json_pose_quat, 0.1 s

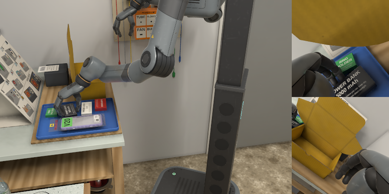R 446 -173 1041, 0 1 -100, 85 52 0, 36, tips 16 21 124, 26 73 125, 6 73 124, -15 73 121. L 510 283 834, 5 4 -100, -77 -63 -7, 48, tips 17 -13 123, 26 -77 124, 6 -77 124, -15 -75 121. Base. Camera -192 1213 1490, 31 -82 -47, -94 -35 -1
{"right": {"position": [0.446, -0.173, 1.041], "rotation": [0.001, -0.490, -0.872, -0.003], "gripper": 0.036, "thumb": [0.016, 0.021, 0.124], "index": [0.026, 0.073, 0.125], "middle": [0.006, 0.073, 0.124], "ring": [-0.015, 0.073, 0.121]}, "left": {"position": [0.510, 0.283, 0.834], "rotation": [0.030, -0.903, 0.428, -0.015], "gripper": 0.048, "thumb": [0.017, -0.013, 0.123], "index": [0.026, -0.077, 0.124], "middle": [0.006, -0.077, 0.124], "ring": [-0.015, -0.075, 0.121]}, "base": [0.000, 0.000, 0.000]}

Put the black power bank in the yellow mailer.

{"right": {"position": [0.446, -0.173, 1.042], "thumb": [0.017, 0.021, 0.124], "index": [0.025, 0.073, 0.125], "middle": [0.006, 0.073, 0.125], "ring": [-0.015, 0.074, 0.121]}, "left": {"position": [0.502, 0.278, 0.854], "rotation": [0.030, -0.902, 0.430, -0.016], "gripper": 0.033, "thumb": [0.018, -0.026, 0.122], "index": [0.025, -0.071, 0.123], "middle": [0.006, -0.072, 0.123], "ring": [-0.015, -0.072, 0.120]}}
